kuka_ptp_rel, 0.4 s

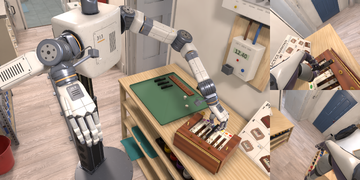R joints 116 95 -83 132 -101 94 -127, 390 -410 577, 0 0 -100, 94 -34 0, 96, tips 15 -12 123, 21 106 124, 4 106 125, -13 107 122, -28 104 102. L joints 63 34 -88 75 45 -42 45, 663 172 200, 0 0 -100, -98 22 0, 7, tips 15 -34 124, 24 -56 126, 7 -57 125, -10 -43 56, -22 -42 51. Torso joints 913. Base. Camera 748 -712 1056, -43 66 -61, 84 55 0

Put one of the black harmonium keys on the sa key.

R: PTP_REL {A1 0.05, A2 -0.01, A3 0.05, A4 -0.01, A5 0.06, A6 0.07, A7 -0.01}
L: PTP_REL {A1 8.66, A2 -1.95, A3 -10.81, A4 -6.07, A5 10.63, A6 5.41, A7 -2.10}
L: GRIP(0.0)
